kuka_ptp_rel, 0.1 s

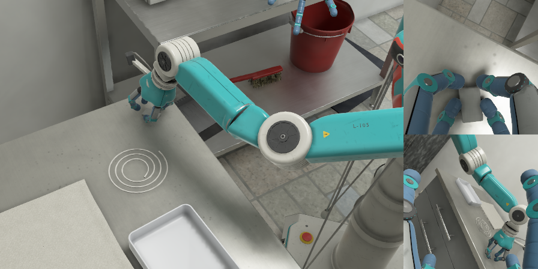R joints 21 43 -15 121 118 -58 37, 358 -110 200, -3 100 -7, 100 3 2, 126, tips 0 -73 123, 72 0 123, 0 72 123, -72 0 123. L joints 64 21 -42 56 -133 74 -26, 663 138 19, 39 -12 -91, 40 -87 29, 28, tips 0 17 122, 18 0 122, 0 -24 123, -24 0 123. Torso joints 478. Camera 360 944 887, 13 -65 -75, -97 -25 4

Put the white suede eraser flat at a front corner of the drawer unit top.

L: PTP_REL {A1 -0.02, A2 0.02, A3 0.00, A4 0.06, A5 0.00, A6 0.02, A7 0.02}
L: GRIP(46.8)
L: SET_thumb({thumb_x 0.0, thumb_y 4.3, thumb_z 0.1})
L: SET_index({index_x 3.6, index_y 0.0, index_z 0.1})
L: SET_middle({middle_x 0.0, middle_y -3.1, middle_z -0.1})
L: SET_ring({ring_x -3.1, ring_y 0.0, ring_z -0.1})
